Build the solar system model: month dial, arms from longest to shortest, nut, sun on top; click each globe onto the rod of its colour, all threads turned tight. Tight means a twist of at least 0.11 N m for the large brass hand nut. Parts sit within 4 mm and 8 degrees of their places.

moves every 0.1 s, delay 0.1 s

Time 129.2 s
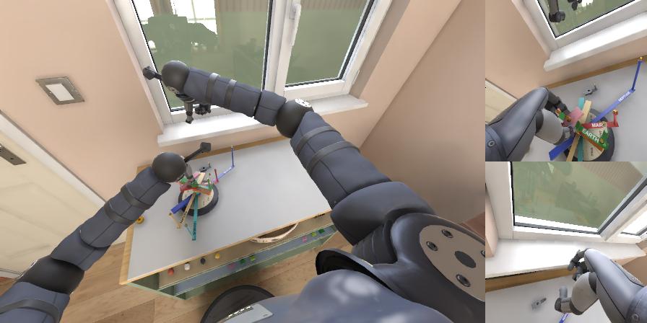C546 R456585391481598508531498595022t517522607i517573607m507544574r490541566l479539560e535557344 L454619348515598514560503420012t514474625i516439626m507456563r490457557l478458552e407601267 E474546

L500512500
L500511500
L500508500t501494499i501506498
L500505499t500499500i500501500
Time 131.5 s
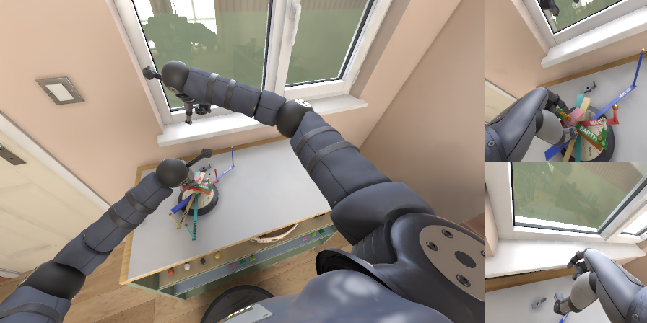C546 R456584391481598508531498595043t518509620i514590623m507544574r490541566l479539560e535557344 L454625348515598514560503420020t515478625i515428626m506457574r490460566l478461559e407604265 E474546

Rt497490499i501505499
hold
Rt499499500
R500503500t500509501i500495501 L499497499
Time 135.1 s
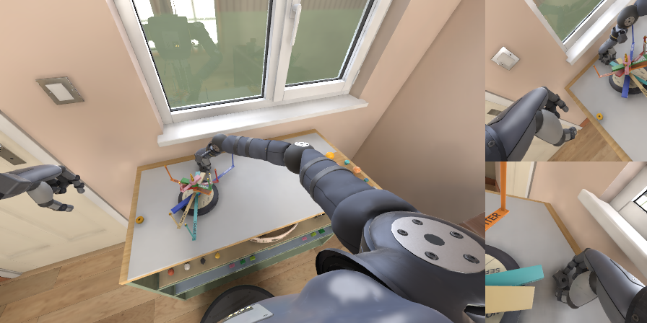C546 R453652388494600495418498558021t515522624i515571625m506544574r490541566l479539560e544587339 L396591307500600502511502401020t515478625i515428626m506457574r490460566l479461560e370578216 E474546

R500501500500500499500t500504500i500497500
Rt500505500i500496500
Rt500505500
Rt500506500i499496500
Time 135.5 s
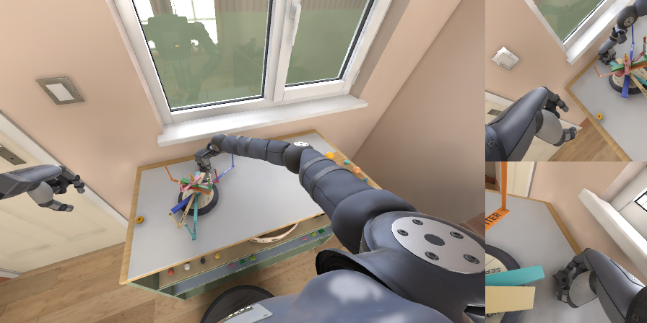C546 R453652388495600495418498558018t515524625i515568625m506544574r490541566l479539560e544586339 L396591307500600502511502401020t515478625i515428626m506457574r490460566l479461560e370578216 E474546

Rt500506500i499496500
Rt500506499i500496500
Rt500507499i500495500
Rt500507499i500495500
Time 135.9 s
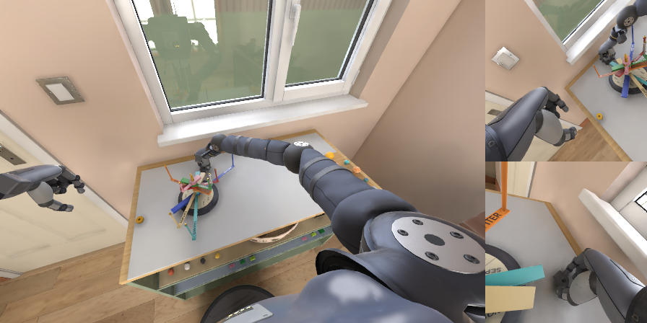C546 R453652388495600495418499558013t515526625i515565625m506544574r490541566l479539560e544586339 L396591307500600502511502401020t515478625i515428626m506457574r490460566l479461560e370578216 E474546

Rt500505499i500496499
Rt501512497i502491497m500500498r500500498l500500498
Rt502518495i503485495m500500497r500500497l501500497
Rt502519494i503485495
R500499500t502520494i502484495m500500497r500500497l501501497
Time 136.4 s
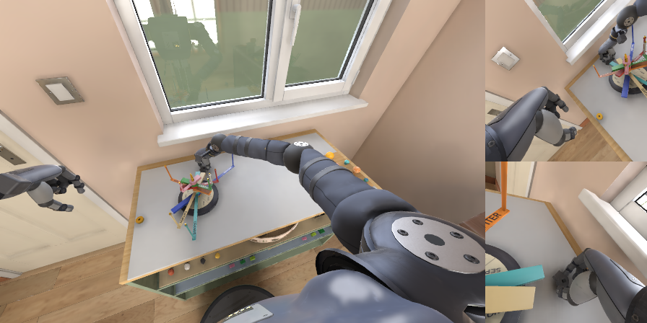C546 R453652388495600495418498558011t515528625i516563625m506544572r490540564l479539558e544586339 L396591307500600502511502401020t515478625i515428626m506457574r490460566l479461560e370578216 E474546

R500492499m500500497r500500497
R500482497500498501500t502518495m500500497l500500498
R499472492500492501500i502483494m500500497r500500497l500500498
R500467487500486500500
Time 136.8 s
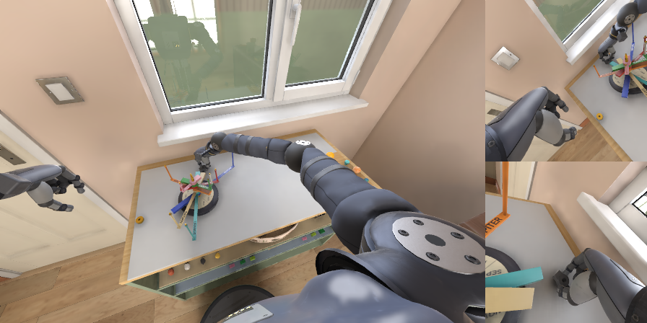C546 R454647387494600495417498556010t515529624i516564625m506544569r490540561l479540555e547584340 L396591307500600502511502401020t515478625i515428626m506457574r490460566l479461560e370578216 E474546

R500467485500483500500m500500497r500500497l500501498
R499470484500482500500
R499471484500481500500m500500497r499501498l500501498
R499470483500481500500
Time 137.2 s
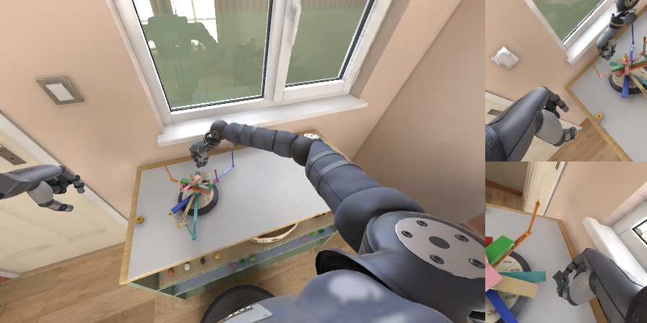C546 R453633381496600495406498533010t515529624i515563625m506544566r491540558l479541553e550579342 L396591307500600502511502401020t515478625i515428626m506457574r490460566l479461560e370578216 E474546

R499472482499482500500m500501498l500501499e501487503
R499472481499482500500r500501499l500501499
R500473480500482500500
R500474479500482500500
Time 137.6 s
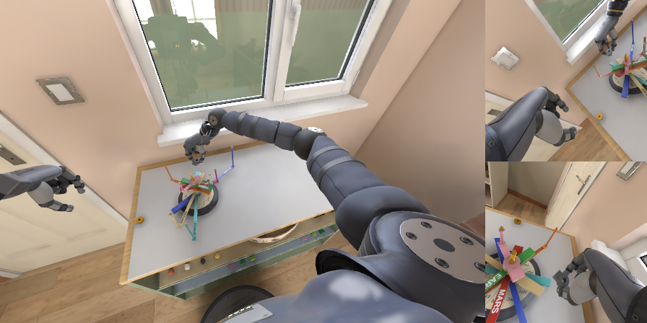C546 R453623374497600494400498509010t515529624i515563625m506545563r490541557l478542551e550576343 L396591307500600502511502401020t515478625i515428626m506457574r490460566l479461560e370578216 E474546

R499476477499482499500m500500499r500502499
R499479474499482499500
R499484472500484500500
R499490470500487500500
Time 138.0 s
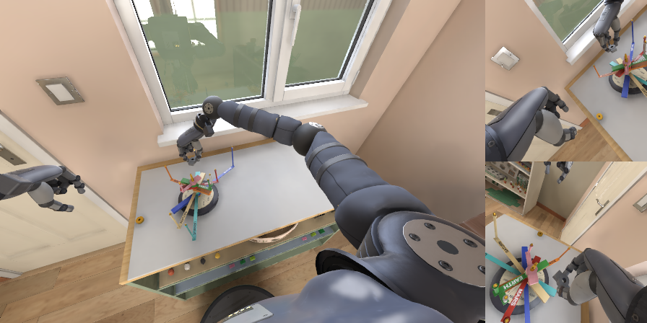C546 R453612362499600493402498479011t515529624i515563625m506545562r490543556l478542551e549572344 L396591307500600502511502401020t515478625i515428626m506457574r490460566l479461560e370578216 E474546

R500496474499492500500
R500501482
R500502491
hold
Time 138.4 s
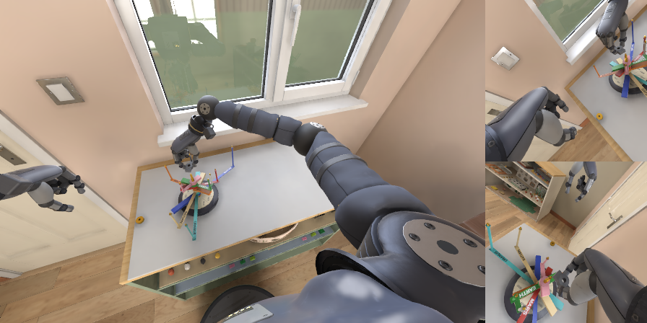C546 R453610353500600493405498469011t515529624i515563625m506545562r490543556l478542551e549573344 L396591307500600502511502401020t515478625i515428626m506457574r490460566l479461560e370578216 E474546

hold
R500500500
R501500497500501500500
R502500495500502500500
R503500495500502500500
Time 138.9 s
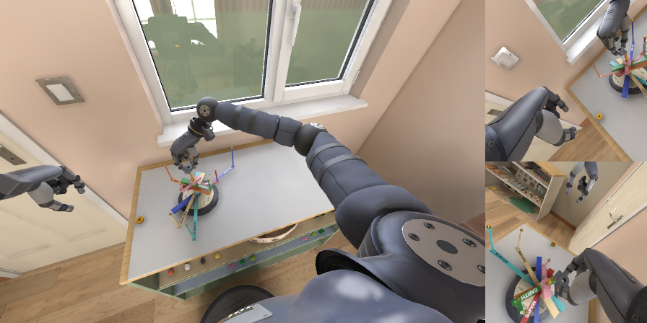C546 R453610352500600493405498470011t515529624i515563625m506545562r490543556l478542551e550573343 L396591307500600502511502401020t515478625i515428626m506457574r490460566l479461560e370578216 E474546

R502500495500502500500e506496501
R502500494500502500500e506496501
R502499495500502500500
R502500495500502500500
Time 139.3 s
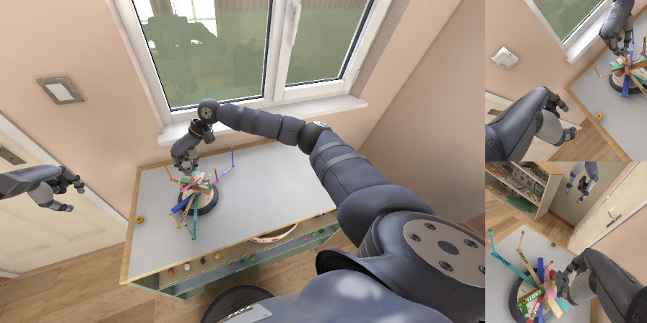C546 R454610349500600493404498473011t515529624i515563625m506545562r490543556l478542551e552572344 L396591307500600502511502401020t515478625i515428626m506457574r490460566l479461560e370578216 E474546

R502501495500502500500
R502503496
R501505498
R500506499
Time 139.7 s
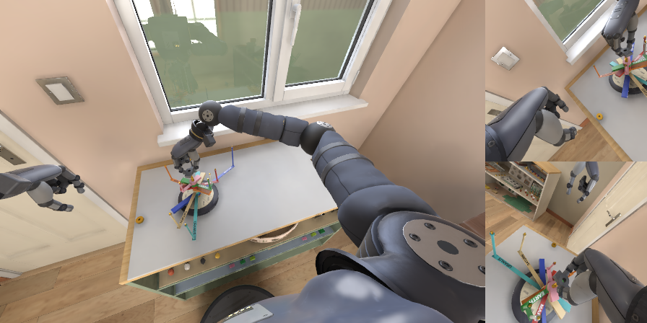C546 R455611347500600493403498476011t515529624i515563625m506545562r490543556l478542551e554573344 L396591307500600502511502401020t515478625i515428626m506457574r490460566l479461560e370578216 E474546

R500505500
R500505500
R500505500
R500506500
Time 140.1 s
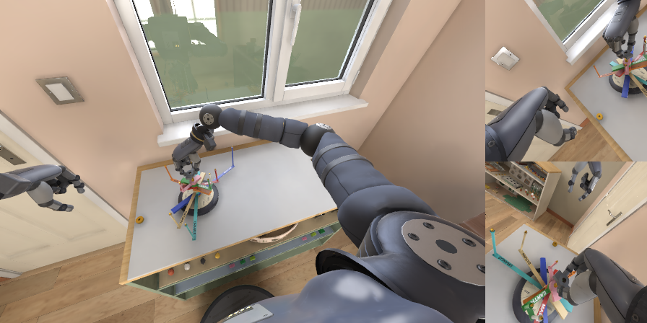C546 R455613347500600493403498476011t515529624i515563625m506545562r490543556l478542551e554574343 L396591307500600502511502401020t515478625i515428626m506457574r490460566l479461560e370578216 E474546

R500506500
R500506500
R500505500
R500505500
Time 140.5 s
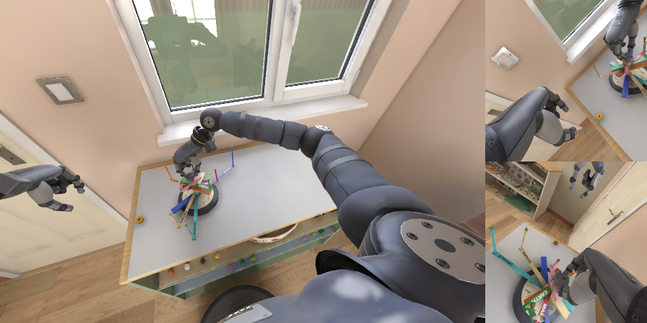C546 R454616347500600493403498476011t515529624i515563625m506545562r490543556l478542551e554575343 L396591307500600502511502401020t515478625i515428626m506457574r490460566l479461560e370578216 E474546

R500505500
R500505500
R500505499
hold
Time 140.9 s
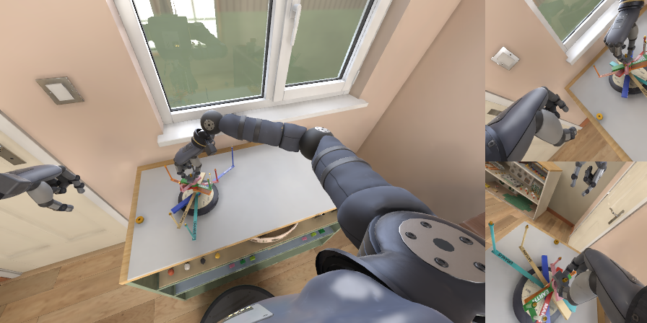C546 R454618347500600493403498476011t515529624i515563625m506545562r490543556l478542551e554576343 L396591307500600502511502401020t515478625i515428626m506457574r490460566l479461560e370578216 E474546

R500502499
hold
hold
R500503500
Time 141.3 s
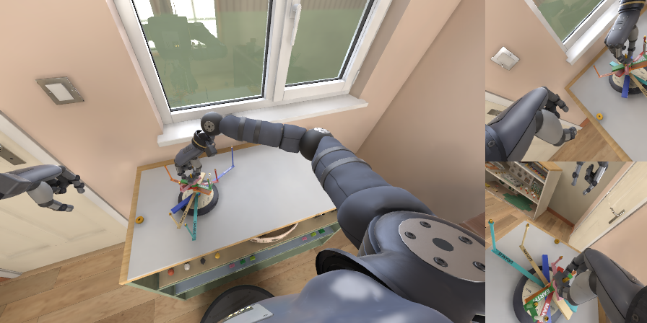C546 R454619347500600493403498476011t514529624i515563625m506545562r490543556l478542551e554577342 L396591307500600502511502401020t515478625i515428626m506457574r490460566l479461560e370578216 E474546

R500506500t503514496i502487496
R500506499t501505499i501496499
Rt500499500i500501500
Rt500498500i500502500
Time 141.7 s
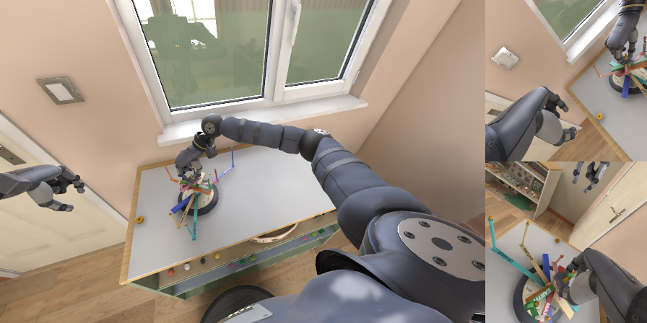C546 R454621347500600492403498476012t514528624i515564625m506545562r490543556l478542551e554578342 L396591307500600502511502401020t515478625i515428626m506457574r490460566l479461560e370578216 E474546

Rt500497500i500503500
R500500500t500496500i500504500
Rt501496500i500505500m500499505r500498504l500498504
Rm500499506r500499503l500499503
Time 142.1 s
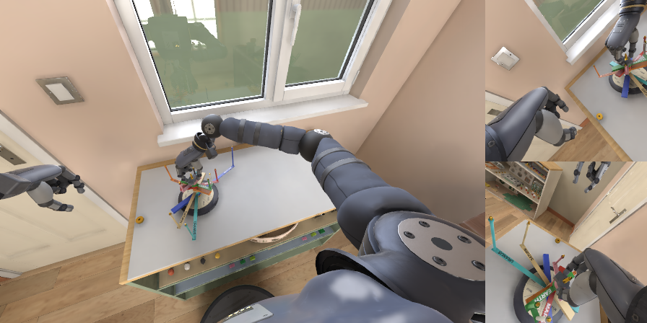C546 R454621347500600493403498476016t514525625i515567625m506545562r490543556l478542551e554578342 L396591307500600502511502401020t515478625i515428626m506457574r490460566l479461560e370578216 E474546

Rm500501507r500498507l501498506
Ri500501500m500500506r500499504l500500503
Rm500500505r500500504l500500503
Rm500499504r500500502l500500502
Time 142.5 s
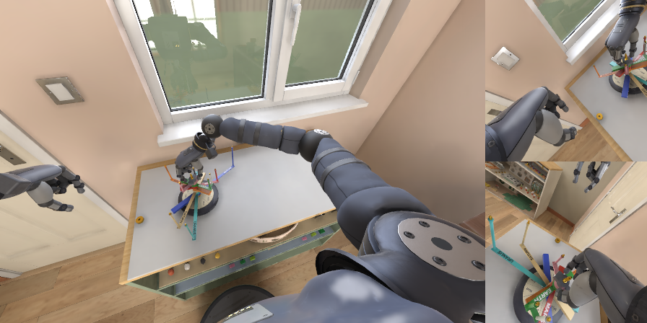C546 R454621347500600493403498476021t515522625i515571625m506544571r490541562l478540556e554578342 L396591307500600502511502401020t515478625i515428626m506457574r490460566l479461560e370578216 E474546

Rm500500502r500500502
hold
Rm500500501r500500502l501500501
R500498500r500499501
R498490499r500499501
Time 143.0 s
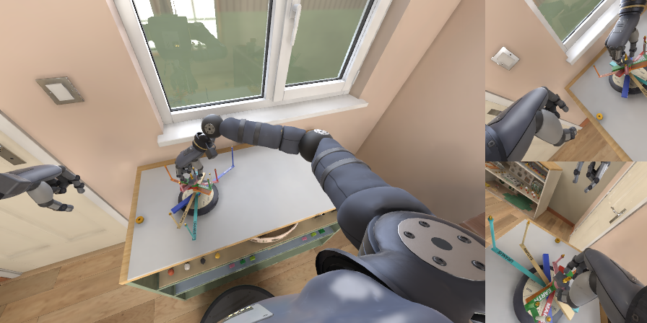C546 R454621347500600493403498476021t515522625i515571625m506543574r490541565l479540559e554578342 L396591307500600502511502401020t515478625i515428626m506457574r490460566l479461560e370578216 E474546

R495482497l500499501
R484475491501500500500
R472472486501501500500
R462477481501502500500e467484502
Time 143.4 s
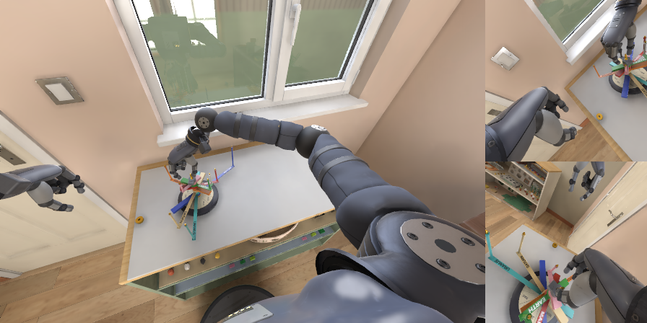C546 R449613345500600493403498476021t515521625i515571625m506543574r490540566l479539560e551575343 L396591307500600502511502401020t515478625i515428626m506457574r490460566l479461560e370578216 E474546

R457488478501502500500
R455500477502501500500
R457511478502501501500
R460521480502502501500
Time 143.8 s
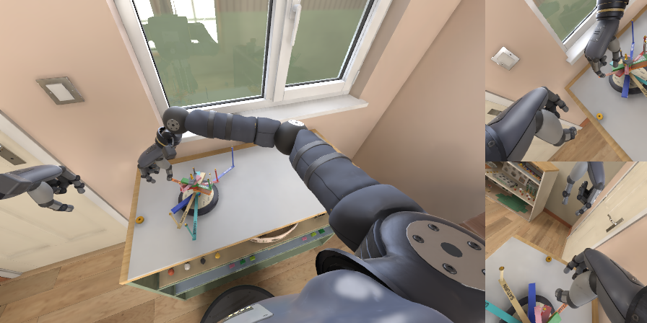C546 R431609336500600495403499478021t515521625i515571625m506543574r490540566l479539560e535570343 L396591307500600502511502401020t515478625i515428626m506457574r490460566l479461560e370578216 E474546

R463530481
R466535482501502501500e469513486
R469538484502502501500
R471541486502502501500
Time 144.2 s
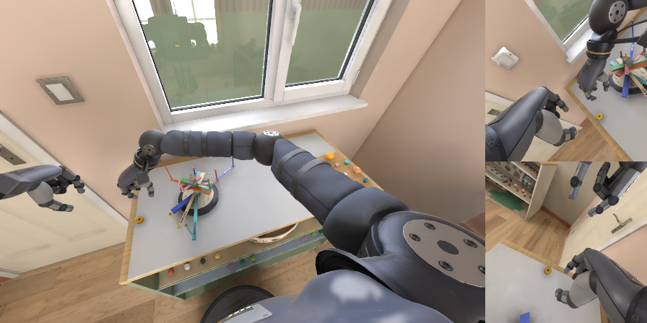C546 R415622328499600497402498481021t515521625i515571625m506543574r490540566l479539560e520575337 L396591307500600502511502401020t515478625i515428626m506457574r490460566l479461560e370578216 E474546

R473542486502501501500
R479541489502501501500
R484537492
R491529496
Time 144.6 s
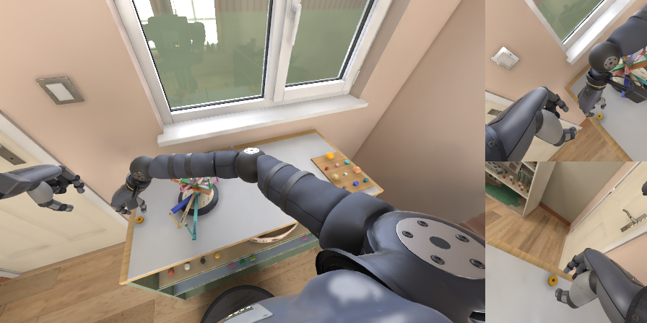C546 R405640322498600499402498482021t515521625i515571625m506543574r490540566l479539560e509583328 L396591307500600502511502401020t515478625i515428626m506457574r490460566l479461560e371578216 E474546

R497520498
R500509500
R501503500
hold
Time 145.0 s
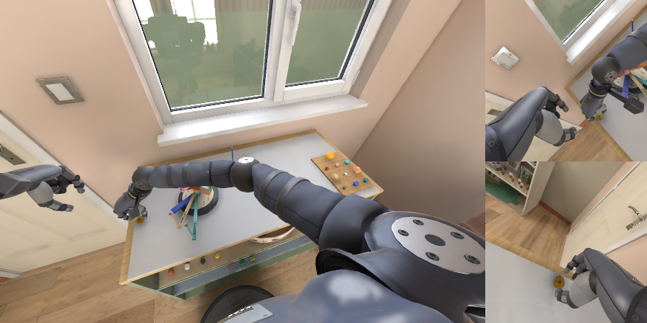C546 R403647321498600500402498482021t515521625i515571625m506543574r490540566l479539560e506588324 L396591307500600502511502401020t515478625i515428626m506457574r490460566l479461560e370578216 E474546

hold
R499505501500500499500
R498510501501500498500
R498511500
R499510500
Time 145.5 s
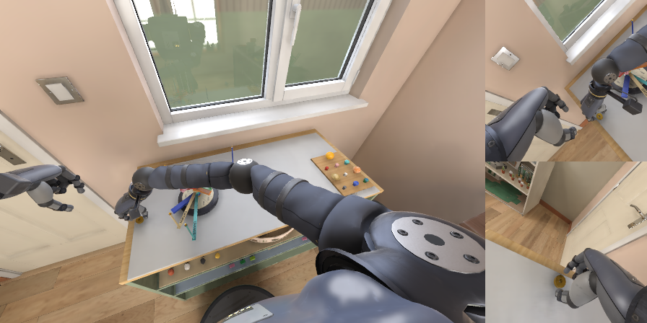C546 R403650322500600500402500482021t515521625i515571625m506543574r490540566l479539560e504588322 L396591307500600502511502401020t515478625i515428626m506457574r490460566l479461560e370578216 E474546

R501507500
Re499498501
hold
Rt501504500i500496500
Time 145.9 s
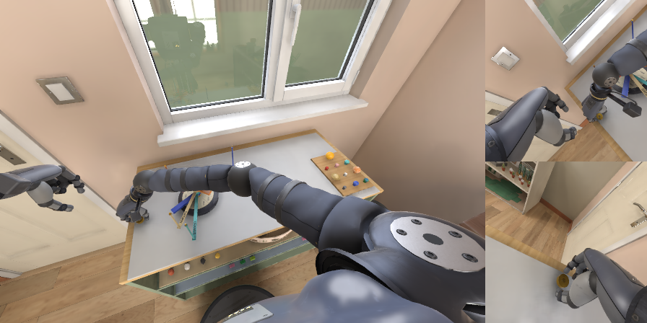C546 R402652322500600501402500482021t515522624i515571625m506543574r490540566l479539560e503588322 L396591307500600502511502401020t515478625i515428626m506457574r490460566l479461560e370578216 E474546

Rt500505500i500495500
Ri500495500
Rt500506500i500495500
Rt500507500i500494500
